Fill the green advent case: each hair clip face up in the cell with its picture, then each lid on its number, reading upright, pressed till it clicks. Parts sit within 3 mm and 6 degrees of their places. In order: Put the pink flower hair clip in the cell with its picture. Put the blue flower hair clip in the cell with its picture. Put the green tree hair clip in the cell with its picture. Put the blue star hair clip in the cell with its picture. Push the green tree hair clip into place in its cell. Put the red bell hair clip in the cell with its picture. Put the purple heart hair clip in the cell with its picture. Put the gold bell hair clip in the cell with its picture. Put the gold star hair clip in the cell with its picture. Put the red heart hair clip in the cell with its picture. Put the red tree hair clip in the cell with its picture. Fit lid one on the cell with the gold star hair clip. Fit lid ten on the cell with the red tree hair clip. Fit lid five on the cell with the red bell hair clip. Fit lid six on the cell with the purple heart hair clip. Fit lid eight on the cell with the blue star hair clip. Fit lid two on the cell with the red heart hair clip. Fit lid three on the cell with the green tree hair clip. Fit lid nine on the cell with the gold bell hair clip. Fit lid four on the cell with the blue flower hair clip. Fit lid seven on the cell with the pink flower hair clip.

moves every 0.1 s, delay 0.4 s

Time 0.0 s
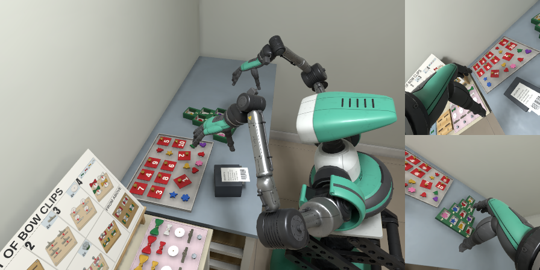C540 R548657521500600500407500538096t515488623i521606624m504606625r487607622l472604602e633658545 L508650415500600501593501462096t515512623i521394624m504394625r487393622l472396602e546653338

hold
R501497500 L501497500
R502491499e497497500 L502491499e495499504
R503483499500500501500e496492500 L503483499500500501500e494495505
R503476498e499484498 L503476499e497487504
R503474499e499480497 L504473499500500501500e498484506
R502470499501500500500e498477495 L502470499e499481508
R500476500e500478496 L500476500e501482505
R499480500e502479497 L500480500500500500500e502483502
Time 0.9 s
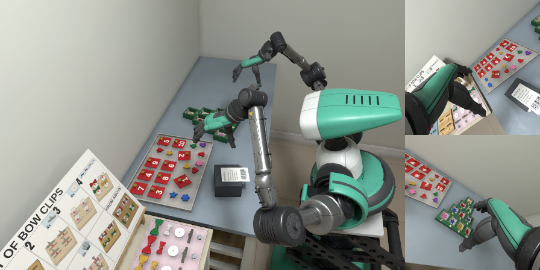C540 R549652521499600500408499538096t515488623i521606624m504606625r487607622l472604602e632656545 L509645415499600501593501462096t515512623i521394624m504394625r487393622l472396602e545652340

R500479500e503478496 L500478501e503481502
R501478500e503479496 L500478500e503481503
R500481500e503481497 L500481500e503484502
R499481500e503480497 L500481500e503483502
R499480500e504478496 L499480500e503481502
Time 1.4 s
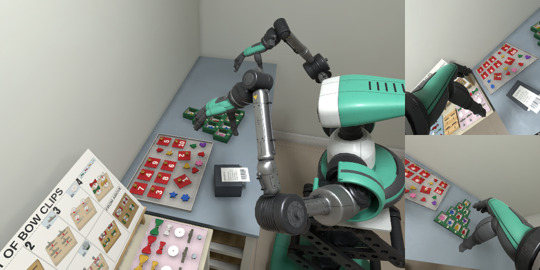C540 R550639521499600501407499538096t515488623i521606624m504606625r487607622l472604602e632645543 L510632414498600501593502462096t515512623i521394624m504394625r487393622l472396602e545642343

R500479500e503478496 L500479500e503481503
R500479501e503478496 L500479501e503481504
R499481501e503479496 L499480501e503482504
R499484500e501483497 L499484501e502486504
R499483500e500482496 L498482500500500499500e501485505
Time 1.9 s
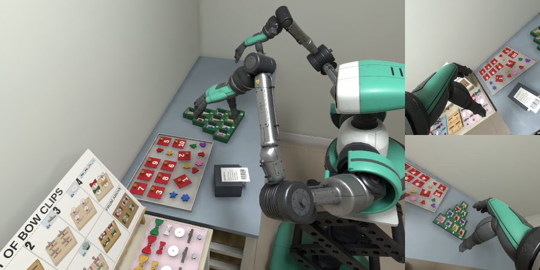C540 R550628521499600501407499538096t515488623i521606624m504606625r487607622l472604602e633633540 L509621414498600501593502462096t515512623i521394624m504394625r487393622l472396602e547632344

R499482501500500500500e500480496 L499482500e501485506
R499487501499500499500e502483497 L499487500e502489505
R499493500e501489498 L499493501e500496505
R498499500e499497499 L498499501e499501505
Le498504504
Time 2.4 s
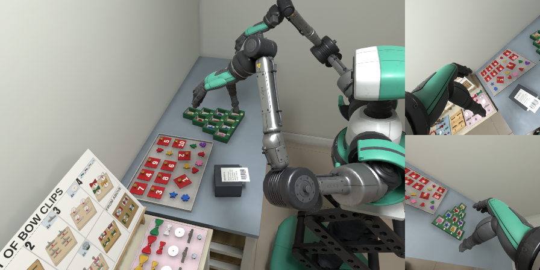C540 R549618521499600501407499538096t515488623i521606624m504606625r487607622l472604602e634623538 L509611414499600501593501462096t515512623i521394624m504394625r487393622l472396602e548623346

hold
R501500500 L501500500
L502497500500500500500
B501501503
B506506513
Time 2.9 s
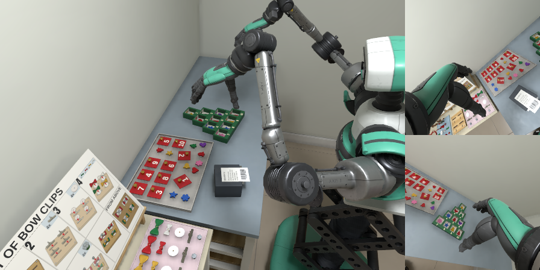C540 R548616521500600500407500538096t515488623i521606624m504606625r487607622l472604602e634618538 L508609415500600501593501462096t515512623i521394624m504394625r487393622l472396602e548621349

L499499499 B514513528
B522520543
B528526555
B531529561
B531529562
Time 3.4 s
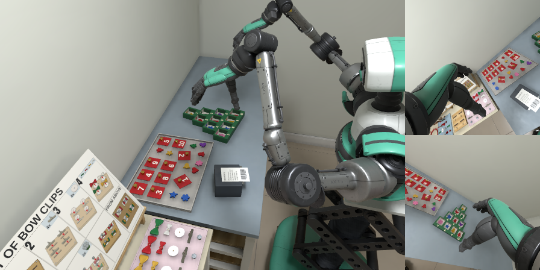C540 R545616519499600499407500535096t515488623i521606624m504606625r487607622l472604602e631619537 L508608411499600500593501464096t515512623i521394624m504394625r487393622l472396602e548622347

B528527558
B524523548
B517516534
B509508517
hold
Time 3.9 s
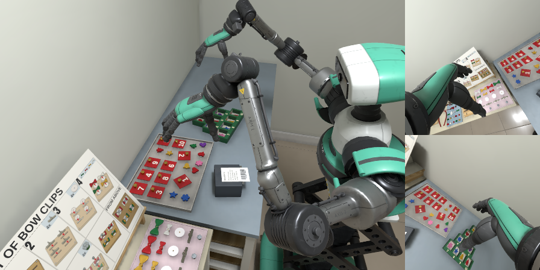C540 R506616486500600500401500516096t515488623i521606624m504606625r487607622l472604602e591619524 L491609373500600501599500484096t515512623i521394624m504394625r487393622l472396602e545622321

hold
hold
hold
hold
hold
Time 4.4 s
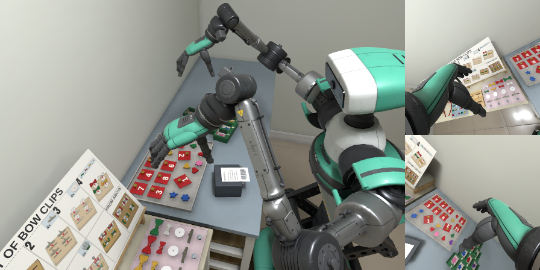C540 R494616472500600500400500508096t515488623i521606624m504606625r487607622l472604602e570618513 L488609358499600501600501492096t515512623i521394624m504394625r487393622l472396602e546622307

R501501499498499500500
R501503495495498500500
R500506488492497499500
R500509481488496498500
R501511475484495498500
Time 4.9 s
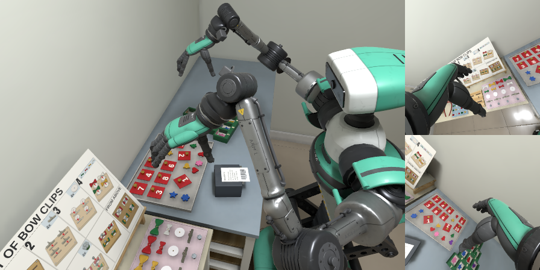C540 R493616471500600500400500508096t515488623i521606624m504606625r487607622l472604602e570619513 L487609357500600501600500492096t515512623i521394624m504394625r487393622l472396602e546622307

R503511471480495497500
R506510468475495495500
R509507465471495493500
R511503463467495492500
R514496463463496490500
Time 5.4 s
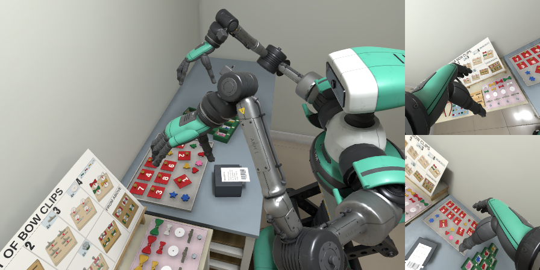C540 R494620461504598479400504500096t515488623i521606624m504606625r487607622l472604602e570622514 L488609358500600501600501492096t515512623i521394624m504394625r487393622l472396602e546622307

R516489466459497486500
R517481472456499483500
R517473481454500479500
R514467492452501476500
R509462503450501472500
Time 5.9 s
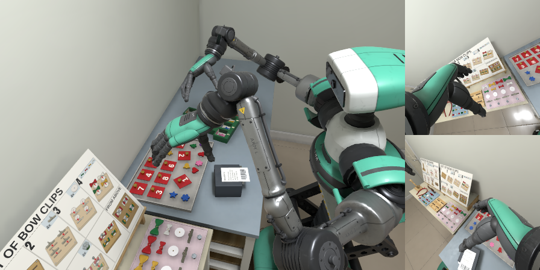C540 R501620441520570431402515486096t515488623i521606624m504606625r487607622l472604602e571633517 L488609358499600501600501492096t515512623i521394624m504394625r487393622l472396602e546622307

R503459514449502469500
R496457523448502466500
R489458528447501464500e513521502
R480464531446500462500e510518500
R472477533448499460500e506516498
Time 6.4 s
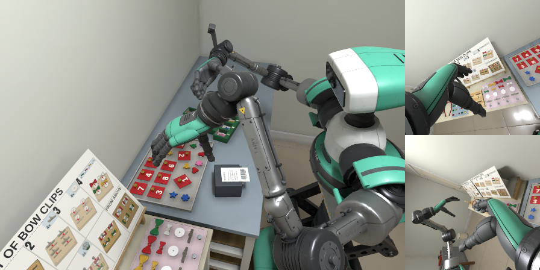C540 R508601434531484406413535465096t515488623i521606624m504606625r487607622l472604602e578647520 L488609358499600501600501492096t515512623i521394624m504394625r487393622l472396602e546622307

R465494533451498457500e503515496
R461514531453498454500e503515496
R461533527456497452500
R465552519459496450500e504514496
R472566510462496449500e504514496
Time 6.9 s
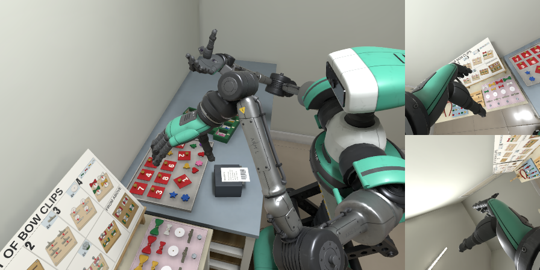C540 R497581451488409461440538429096t515488623i521606624m504606625r487607622l472604602e584656521 L488609358499600501600501492096t515512623i521394624m504394625r487393622l472396602e546622307

R481579503464496447500e506513497
R491587501465497446500e508510499
R502592501466499445500e510508500
R513592503466503445500e511506502
R524586504467507447500e512504503
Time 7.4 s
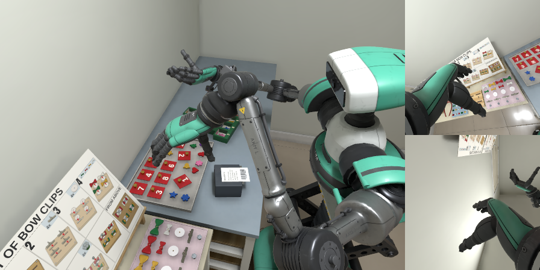C540 R476606464416448518471515405096t515488623i521606624m504606625r487607622l472604602e586664519 L488609358499600501600501492096t515512623i521394624m504394625r487393622l472396602e546622307

R531577504470510450500e511503503
R536565503475511454500e510501503
R538554502479511459500e509501502
R539543500482511463500e508501502
R537534500486511467500e506500502
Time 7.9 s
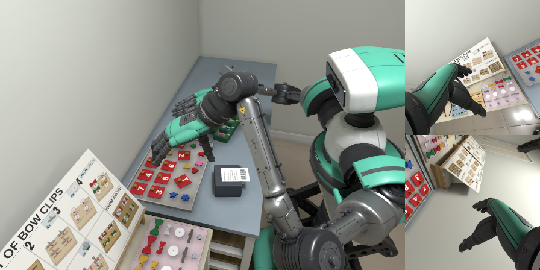C540 R482657465417552522466484408096t515488623i521606624m504606625r487607622l472604602e592668519 L488609358500600501600501492096t515512623i521394624m504394625r487393622l472396602e546622307

R534526500489510471500e505500501
R529519499492508476500
R523514499494507482500
R517509500496505487500
R511505500498503491500
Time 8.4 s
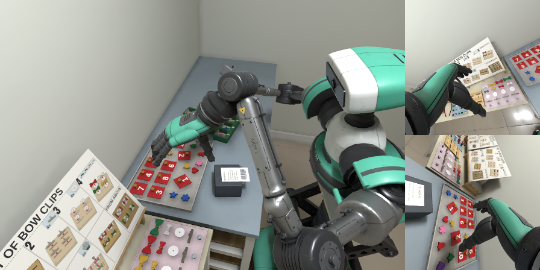C540 R503683465473596507438488423096t515488623i521606624m504606625r487607622l472604602e597668521 L488609358499600501600501492096t515512623i521394624m504394625r487393622l472396602e546622307

hold
hold
R500500500
hold
hold
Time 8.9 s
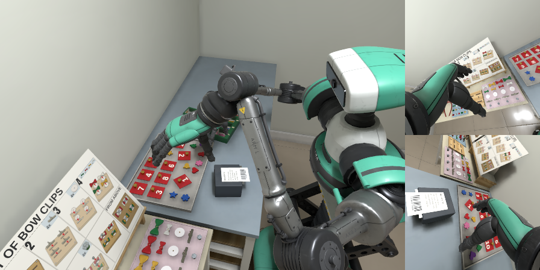C540 R514689465500600500429500430096t515488623i521606624m504606625r487607622l472604602e599668521 L488609358499600501600501492096t515512623i521394624m504394625r487393622l472396602e546622307

Ri499500500m500491500r500498500
Ri497500500m500470494r500475500l501490505
Ri495500500m501447474r501445484l504460505
Ri495500500m502449453r502441459l507438483
Rm502470457r502462446l506448457
Rr502487462l503476456
Rl500498473
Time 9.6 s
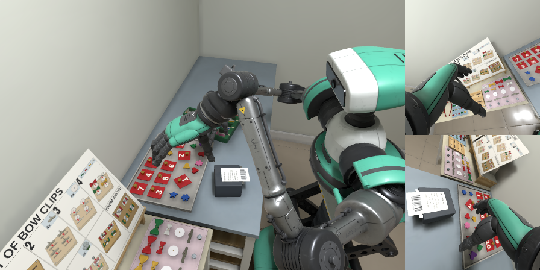C540 R514689465500600500429500430092t515488623i519606624m504585622r487591622l472598605e599668521 L488609358499600501600501492096t515512623i521394624m504394625r487393622l472396602e546622307

Rr500501497l500500493
Rr500500499l501500498
R499499500499500499500t500504501i500490502r500500499l501500498 L501501499
R494499501498500498500t500510502i500484502r500500499l500501498 L504503496
R486500501497500497500t500511501i500484501 L508507490e511502484
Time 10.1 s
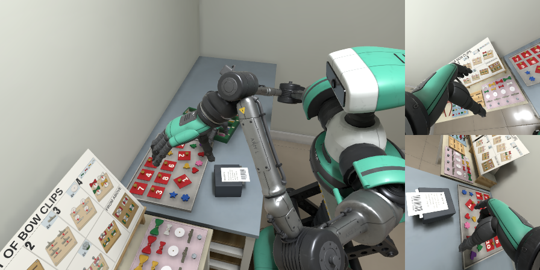C540 R514689465500600500429500430071t515488623i515605624m506543575r490540567l478539562e599668521 L488609358499600501600501492096t515512623i521394624m504394625r487393622l472396602e546622307

R476500502495500495500t500513500i500489500 L514512483e521500473
R468505502492500492500t500510500i500489500 L520518475e528503467
R463516503489500490500t500511500i500488500 L525522468e534513463
R466531503488500489500t500512500i500489500 L529528463e540519462
R476542503488500489500t500511500i500488500 L530529462e546519464
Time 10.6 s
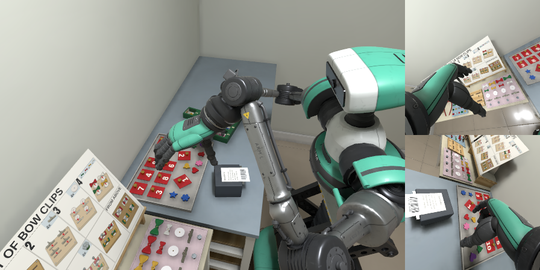C540 R510689465503600497429500429053t515498625i515589626m506543575r490540566l479539560e596669520 L490611355499600500600501492096t515512623i521394624m504394625r487393622l472396602e548622304

R487545502489500490500t500510500i500488500 L531528462500501498500e553514467
R495540502491501491500t500509500i500494500 L532527462
R499531501494501494500t500510500i500495500 L532527462
R500521500497500497500t500507500i500498500 L531526463
R500512500499500499500t500503499i501493499m500500499r500500499l500500499 L528525466
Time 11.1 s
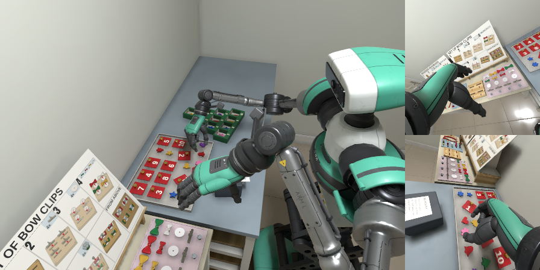C540 R495703466523595477429500429027t515515625i515571626m506543575r490540566l478539560e580675509 L504624338499600500600501492096t515512623i521394624m504394625r487393622l472396602e567629285

Rt500501500i500499500r500500501l501500500 L523521472
R500501501t500501500i500499500r500500501 L518516478
Rt500507499i500496499m500500499r500500499l500500499 L512510486
Rt500503500i500501500m500500501r500500499l500500499 L506505492
Rl500499500 L502502497
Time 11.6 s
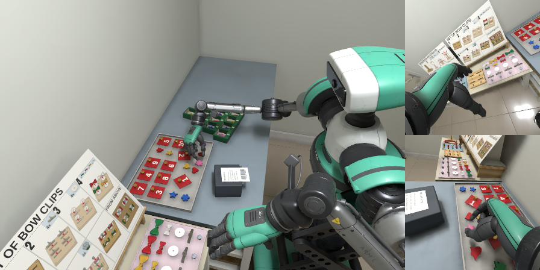C540 R494715466530590469429500429012t515526624i516563625m506543574r490540566l478539559e578679504 L519638319500600500600500491096t515512623i521394624m504394625r487393622l472396602e602630274

Rr500500501l500500501
hold
hold
hold
hold
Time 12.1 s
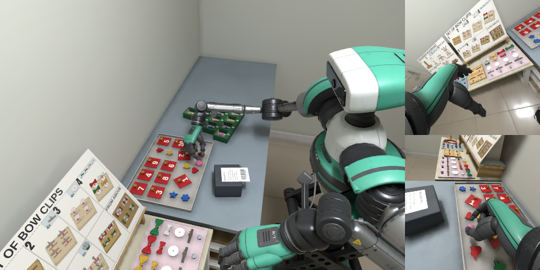C540 R494715466530590470429500430009t515529624i516564625m506543575r490540566l479539559e578679504 L524642314500600500600500491096t515512623i521394624m504394625r487393622l472396602e616629275

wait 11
R500507500
R500514500
R501518499500501500500
R500517499
R500514499
R500510500
R501506500
